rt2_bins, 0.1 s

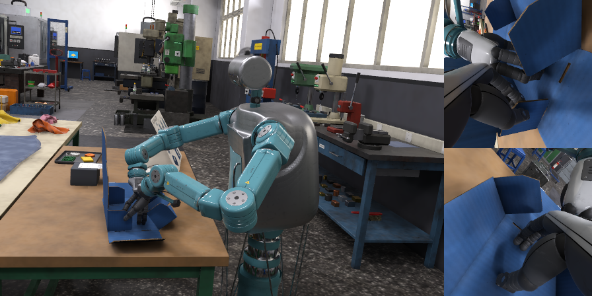R 477 68 18, 0 1 -100, -9 100 1, 53, tips 16 13 125, 21 81 125, 4 81 125. L 524 155 54, 55 4 -83, -10 100 -1, 0, tips 14 -40 124, 21 -53 126, 4 -53 124. Base. Camera 507 1492 577, -20 -96 -20, -98 18 9

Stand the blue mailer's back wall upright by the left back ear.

0 130 125 136 128 123 129 128 131 132 128 128 125 128 128 125 128 128 128 128 128 128 128 255 128 128 128 128 128 128 128 128 128 128 128 128
